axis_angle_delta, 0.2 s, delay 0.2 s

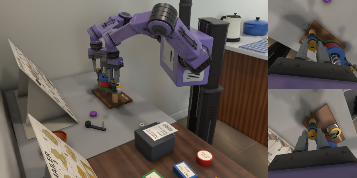R 510 -96 147, 0 1 -100, -100 4 0, 29. L 435 79 148, 1 0 -100, 76 -65 1, 29. Base. Camera 489 1142 613, -13 -89 -44, -99 16 -2

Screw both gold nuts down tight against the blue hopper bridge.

right position: -0.1 0.0 0.1; rotation: -0.04 0.02 -1.00 11.6; gripper: 0.0
left position: 0.0 0.0 0.0; gripper: 0.0
